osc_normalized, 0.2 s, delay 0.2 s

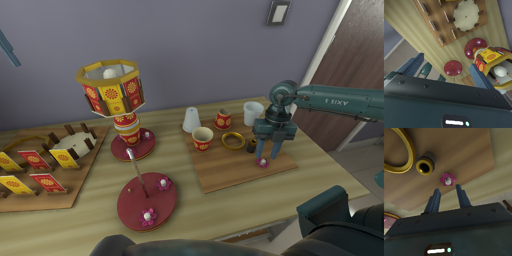R 328 -398 61, -19 10 -98, -47 -88 0, 38. L 523 211 373, 0 0 -100, 50 -86 0, 110. Base. Head -24 41. Camera 106 -34 484, 69 -30 -66, -40 -92 0

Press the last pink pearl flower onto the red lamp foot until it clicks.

[0.000, 0.000, 0.000, 0.000, 0.000, 0.000, 0.31, 0.000, 0.000, 0.000, 0.000, 0.000, 0.000, -1.00, 0.000, 0.000, 0.000, 0.000, 0.000]
